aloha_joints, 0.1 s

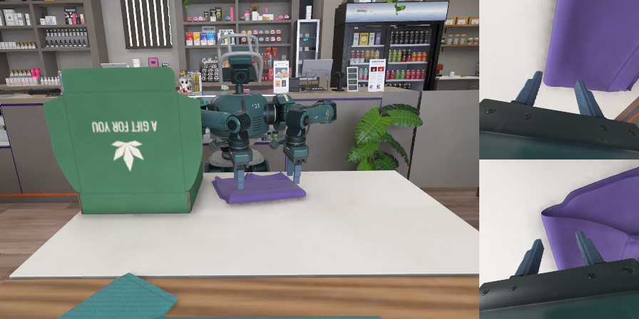R joints 102 14 -100 59 -73 93 -48, 560 -92 78, -9 0 -100, -100 -3 9, 55. L joints 99 17 -93 63 101 -97 -43, 555 104 80, -9 0 -100, -100 -3 9, 55. Torso joints 248. Base. Camera 1548 -240 472, -94 15 -30, 16 99 -2
[1.722, 0.303, -1.629, 1.096, 1.764, -1.689, -0.744, 0.50, 1.778, 0.248, -1.752, 1.036, -1.271, 1.628, -0.832, 0.50, 0.248, 0.000, 0.000, 0.000]

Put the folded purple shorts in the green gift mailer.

[1.691, 0.282, -1.631, 1.044, 1.771, -1.703, -0.776, 0.50, 1.745, 0.214, -1.755, 0.962, -1.259, 1.649, -0.869, 0.50, 0.248, 0.000, 0.000, 0.000]
